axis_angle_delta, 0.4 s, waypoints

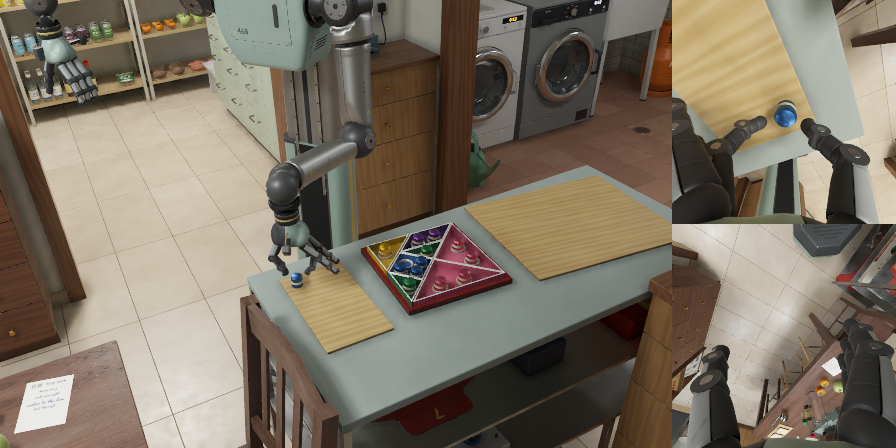R 490 -378 1253, 0 0 -100, 0 100 0, 126, tips 0 -75 145, 23 74 147, 0 74 147, -23 74 147. L 479 285 878, -2 4 -100, 41 -91 -5, 39, tips 0 29 145, 23 -102 129, 0 -28 146, -23 -99 132. Base. Camera 1507 1041 1817, -72 -44 -54, -49 87 -6

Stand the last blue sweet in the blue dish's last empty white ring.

right position: 0.0 0.0 0.0; rotation: 0.70 0.71 0.01 0.1; middle: 0.0 0.0 0.0; ring: 0.0 0.0 0.0
left position: -0.1 0.0 -1.6; rotation: -0.93 0.34 -0.13 0.5; gripper: 1.2; thumb: 0.0 -1.0 0.0; index: 0.0 -0.1 0.0; middle: 0.0 0.8 0.0; ring: 0.0 -0.4 -0.4
base: 0.0 0.0 0.0
